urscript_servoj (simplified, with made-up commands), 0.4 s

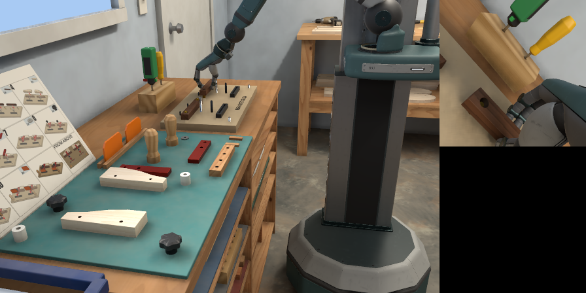R joints 97 45 100 -3 -10, -2 -611 854, -11 0 -99, 3 -100 0, 20, tips 15 29 124, 23 64 125, 5 64 125. Torso joints 636. Base. Camera 1553 -176 1284, -89 -23 -39, -23 97 -3
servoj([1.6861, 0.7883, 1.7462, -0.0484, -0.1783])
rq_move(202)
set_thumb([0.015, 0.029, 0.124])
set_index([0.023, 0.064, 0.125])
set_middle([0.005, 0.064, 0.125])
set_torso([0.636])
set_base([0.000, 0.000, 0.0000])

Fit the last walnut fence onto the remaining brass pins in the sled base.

servoj([1.6864, 0.8069, 1.7482, -0.0775, -0.1782])
rq_move(241)
set_thumb([0.018, 0.058, 0.112])
set_index([0.021, 0.047, 0.119])
set_middle([0.005, 0.050, 0.118])
set_base([0.000, 0.000, -0.0001])
